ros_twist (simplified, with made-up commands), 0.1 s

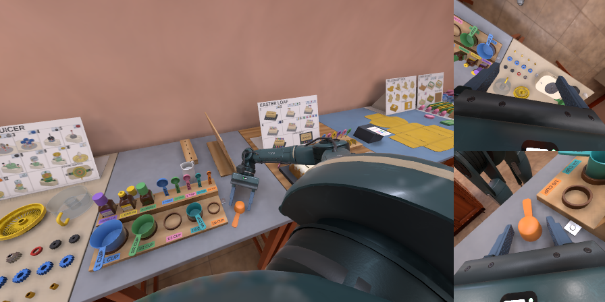R 332 -318 22, -44 68 -59, 84 54 -1, 64. L 420 332 401, -1 0 -100, 0 100 0, 110. Base. Head -40 38. Camera 96 -55 568, 61 -50 -61, -64 -77 0

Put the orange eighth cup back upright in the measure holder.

right_twist: {linear: {x: 0.003, y: -0.009, z: -0.008}, angular: {x: 0.00, y: 0.00, z: 0.00}}
right_gripper: {position: 0.064}
left_twist: {linear: {x: 0.000, y: 0.000, z: 0.000}, angular: {x: 0.00, y: 0.00, z: 0.00}}
left_gripper: {position: 0.110}
cmd_vel: {linear: {x: 0.000, y: 0.000}, angular: {z: 0.00}}
head: {pan: 0.00, tilt: 0.00}
